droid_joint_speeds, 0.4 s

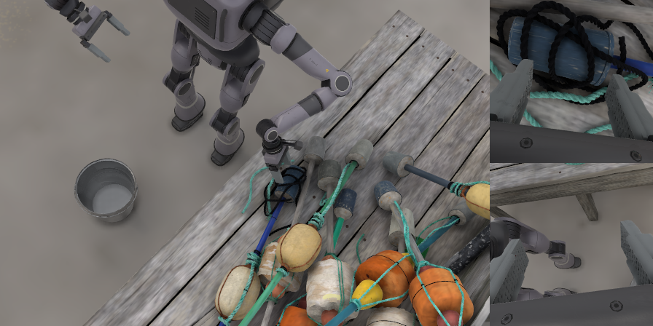R joints 81 27 -53 85 -61 89 -33, 434 -40 1183, -27 73 -63, 96 19 -19, 94. L joints -40 62 23 120 -147 94 126, 251 561 868, -3 51 -86, 95 29 14, 74. Torso joints 421. Camera 950 760 2450, -36 -18 -91, -66 74 11

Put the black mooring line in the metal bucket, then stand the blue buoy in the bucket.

[-0.01, 0.00, 0.00, 0.00, 0.00, 0.00, 0.00, 0.00, 0.10, 0.01, -0.30, -0.31, -0.10, -0.32, 0.03, 0.21, 0.003]
